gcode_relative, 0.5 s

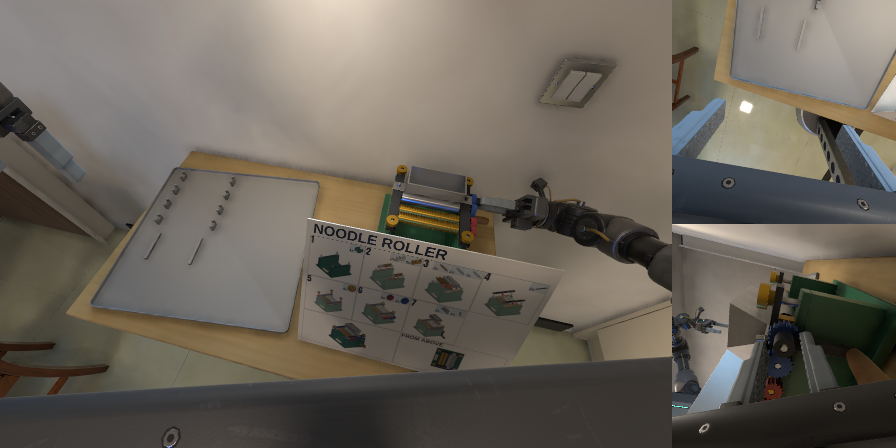R 539 -393 115, 30 95 -1, 40 -13 -90, 32. L 424 395 395, 0 0 -100, -17 -98 0, 110. Base. Head -3 56. Camera 121 -4 673, 56 -3 -83, -5 -100 0

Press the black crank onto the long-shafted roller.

T1 G91 G1 X-11.3 Y-27.6 Z6.1 A0.0 B0.0 C0.0 S38.9
